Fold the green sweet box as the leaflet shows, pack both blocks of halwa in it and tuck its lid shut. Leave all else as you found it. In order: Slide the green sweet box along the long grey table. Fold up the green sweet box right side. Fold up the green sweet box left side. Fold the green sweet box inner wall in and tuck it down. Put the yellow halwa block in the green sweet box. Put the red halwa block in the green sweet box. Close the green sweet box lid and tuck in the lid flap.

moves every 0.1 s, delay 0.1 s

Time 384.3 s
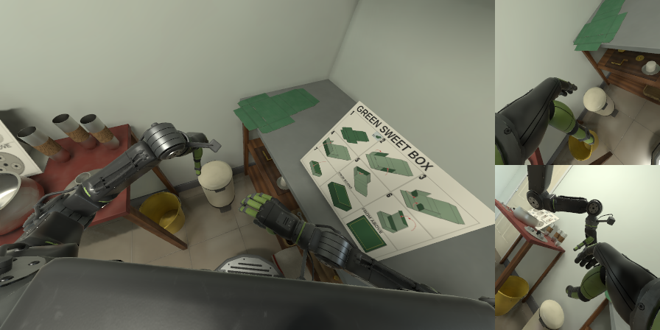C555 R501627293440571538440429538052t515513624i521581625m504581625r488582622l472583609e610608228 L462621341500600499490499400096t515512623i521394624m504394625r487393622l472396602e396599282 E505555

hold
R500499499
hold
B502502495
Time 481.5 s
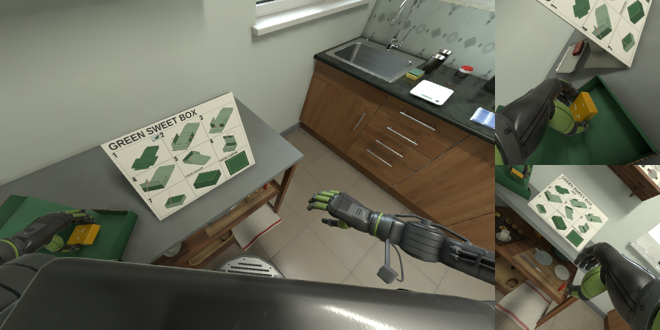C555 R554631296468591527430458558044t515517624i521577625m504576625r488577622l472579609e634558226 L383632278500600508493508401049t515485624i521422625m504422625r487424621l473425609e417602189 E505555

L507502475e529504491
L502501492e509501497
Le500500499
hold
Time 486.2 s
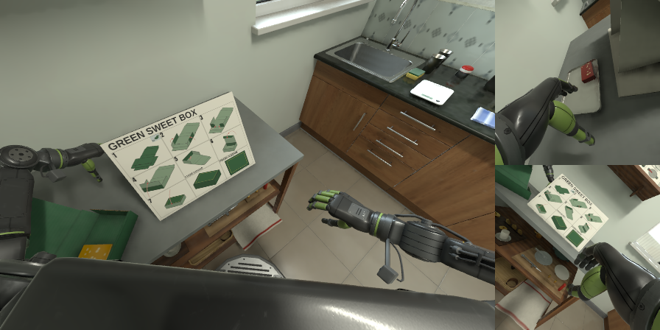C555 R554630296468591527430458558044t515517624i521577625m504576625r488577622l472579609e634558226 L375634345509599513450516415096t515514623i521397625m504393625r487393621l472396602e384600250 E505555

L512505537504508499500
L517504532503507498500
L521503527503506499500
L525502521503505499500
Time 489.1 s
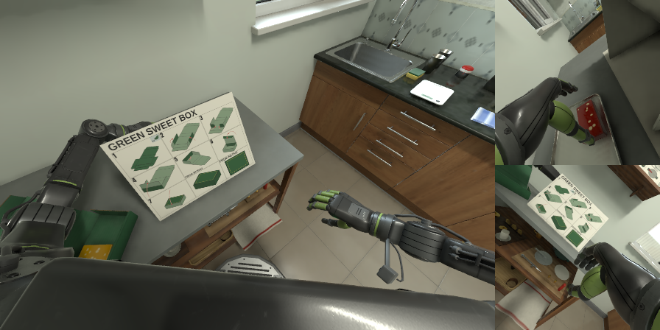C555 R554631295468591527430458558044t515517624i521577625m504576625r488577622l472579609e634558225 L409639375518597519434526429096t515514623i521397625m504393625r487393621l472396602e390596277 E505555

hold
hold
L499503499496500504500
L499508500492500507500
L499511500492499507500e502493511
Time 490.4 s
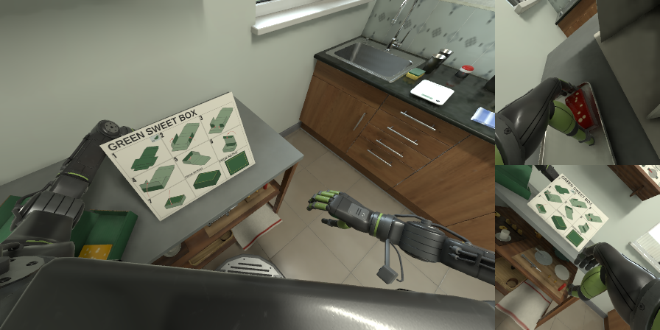C555 R553631295468591527430458558044t515517624i521577625m504576625r488577622l472579609e634559225 L408650375506600506432508427096t515514622i521397625m504393625r487393621l472396602e393595283 E505555

hold
Lt500495502i500503500m500505501r500505500l500504502
Li500503500
Lt500495501i500499499m500505500r500506500l500505503
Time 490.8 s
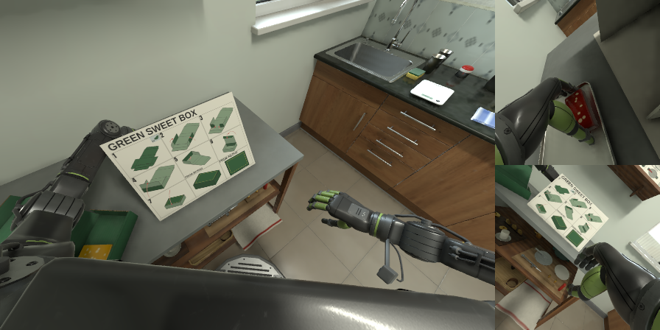C555 R553631295468591527430458558044t515517624i521577625m504576625r488577622l472579609e634559225 L408650375506600506432508427096t515512623i521401626m504395625r487396621l472400604e393595283 E505555

Lt499500500i500495499m500505500r500506500l500505503
L500500499t500502500m500505500r500506500l500505502
Lm500505500r500506500
Lm500505500r500506500l500505501
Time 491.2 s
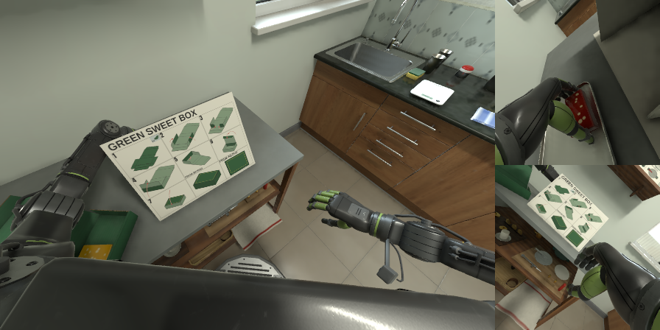C555 R553631295468591527430458558044t515517624i521577625m504576625r488577622l472579609e634559225 L408650375506600506432508427096t515512623i521397625m504402625r487404621l473409609e393595283 E505555

Lm500505500r500506500l500505501
Lm500505500r500500501l499503500
L500499499m500505500l499499499
Lt500498501i500502501m499500500r500501500l499492498
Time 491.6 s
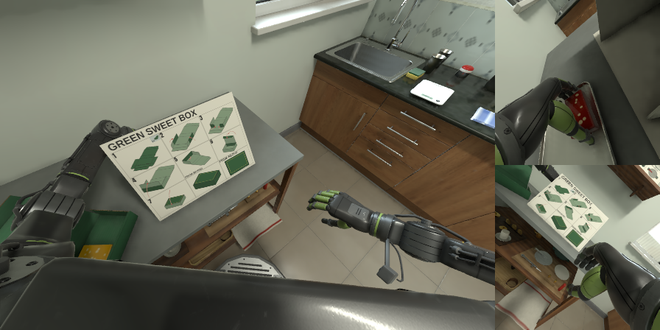C555 R553631295468591527430458558044t515517624i521577625m504576625r488577622l472579609e634559225 L408650375506600506432508427096t515513623i521397625m504407625r487406622l473417611e393595283 E505555

Lt500493502i500505501m500501500r501500500l499489497
Lt500488503i500507502m500502500r500501500
Lt500486503i500506501m500504500r500502500
Lm500505500r500501500
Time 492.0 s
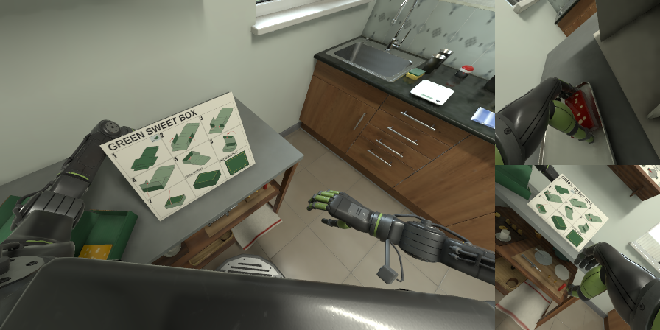C555 R553631295468591527430458558044t515517624i521577625m504576625r488577622l472579609e634559225 L408650375506600506432508427088t516509624i521403627m504407625r487407622l472407608e393595283 E505555

Lt499488503i500505500m500508500r500502500l500501500
Li500505500
Li500504500
Lt500486503i500502499m500505499r500501500
hold
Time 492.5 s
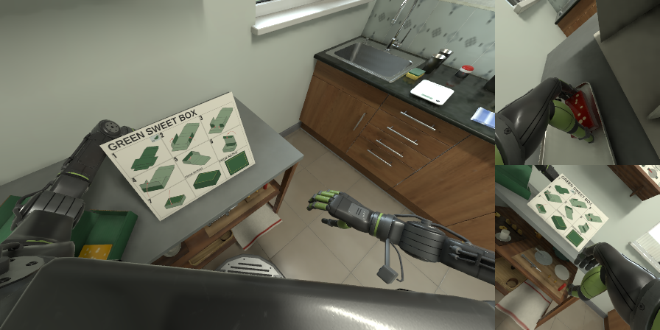C555 R554631295468591527430458558044t515517624i521577625m504576625r488577622l472579609e634559225 L408650375506600506432508427086t515509624i521405627m504409625r487408622l473412609e393595283 E505555

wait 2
L500499499
L500495499
L500490499
L498482499
L494477496501499500500
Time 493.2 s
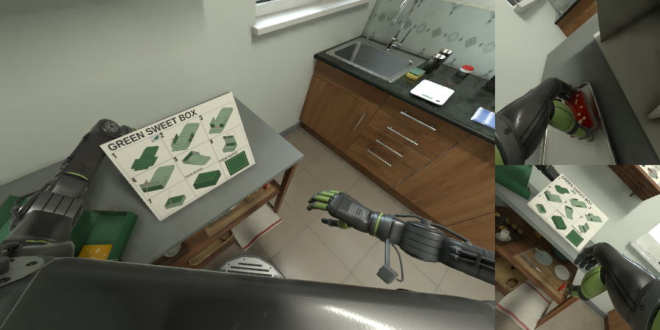C555 R554631295468591527430458558044t515517624i521577625m504576625r488577622l472579609e634559225 L408649375506600506432508427086t515508624i521405627m504409625r487408622l473412609e392594283 E505555

L482478491501497499500
L470483485501496499500
L459486480502495499500
L454489477502493499500
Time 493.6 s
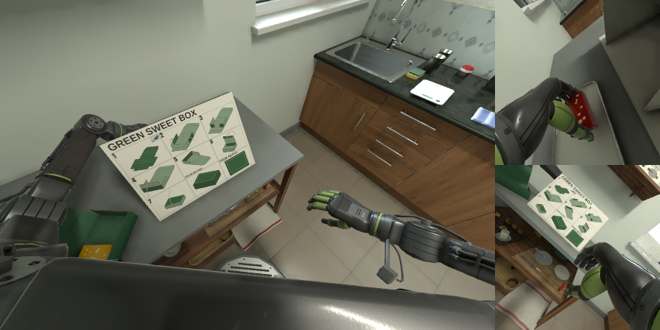C555 R553631295468591527430458558044t515517624i521577625m504576625r488577622l472579609e634559225 L401641372506600507435509425086t515508624i521405627m504409625r487408622l473412609e387591278 E505555

L455491475501492498500t499489502i500502499m501505500r500502500
L459491473501491499500
L466491470501489500500e479482466
L473491468500488500500e479476462
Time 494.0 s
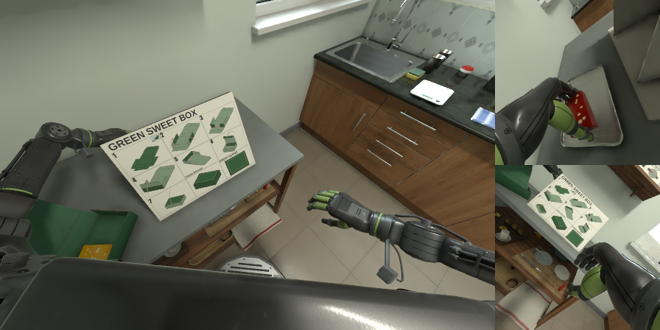C555 R554631295468591527430458558044t515517624i521577625m504576625r488577622l472579609e634559225 L382637362507599510444512418085t515508624i521405627m504409625r487408622l473412609e379586266 E505555

L482492469499488500500e482474464
L490493472499488500500e488481467
L494495472499487500500e493490466
L497496471499487500500e499501464
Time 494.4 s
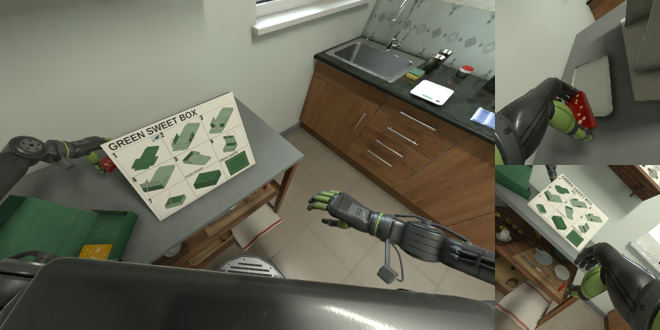C555 R554631295468591527430458558044t515517624i521577625m504576625r488577622l472579609e634559226 L373634349505599511461512409085t515508624i521406627m504409625r487408622l473412609e371577250 E505555

L499495469498486500500t501490502i500502499m500505500e502505462
L499494466498484500500e505506461
L499495464498482500500
L499495465498481501500
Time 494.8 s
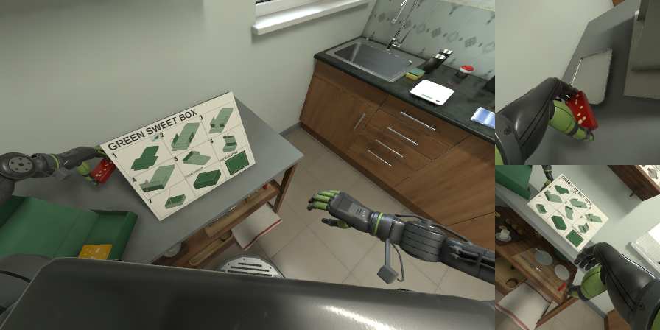C555 R554631295468591527430458558044t515517624i521577625m504576625r488577622l472579609e634558226 L371632334502599510484511402085t515508624i521406627m504410626r487409622l473411609e373579230 E505555

L500496466498481501500
L501497469499481500500
L502497471499481500500
L503498474499480500500
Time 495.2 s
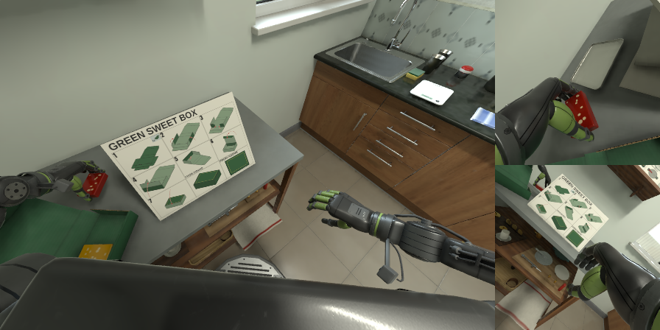C555 R554631296468591527430458558044t515517624i521577625m504576625r488577622l472579609e634559226 L371631322499600509509509401085t516508624i521406627m504410626r487409622l473411609e378583218 E505555

L504499476500480500500
L505500477500481500500
L505499478499481500500
L504499479499481500500t499489503i500501499
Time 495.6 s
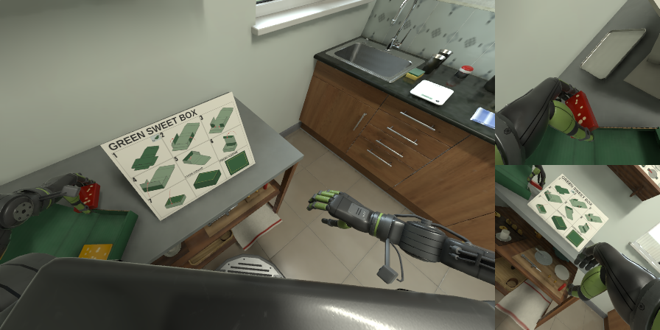C555 R554631296468591527430458558044t515517624i521577625m504576625r488577622l472579609e634559226 L372631311497600509537509408085t516508624i521406627m504410626r487409622l473411609e386590208 E505555

L504500479500481500500
L505501480500481500500
L506500482499481499500t500488503i500500499m500504500
L506500484499481499500
